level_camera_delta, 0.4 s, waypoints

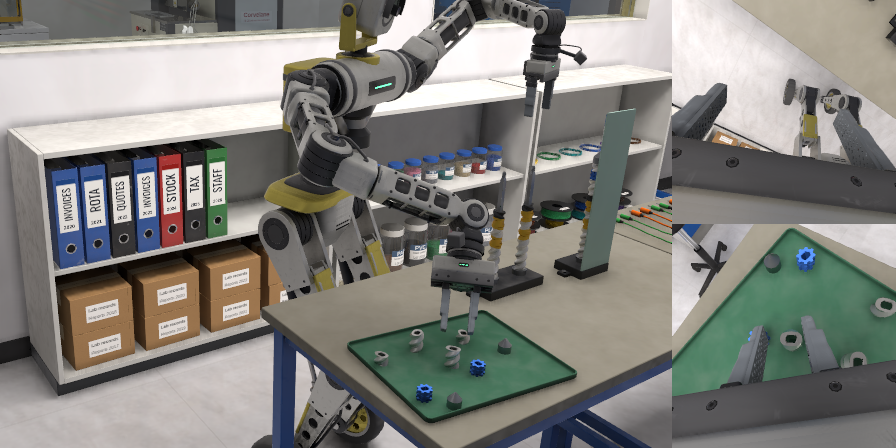R 243 657 1231, -12 74 -66, -98 0 18, 36. L 522 409 1929, 0 100 0, -56 0 -83, 110. Base. Camera 741, 2 36 93, 100 -4 0

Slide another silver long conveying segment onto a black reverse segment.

R497558498500502499500 L500500500
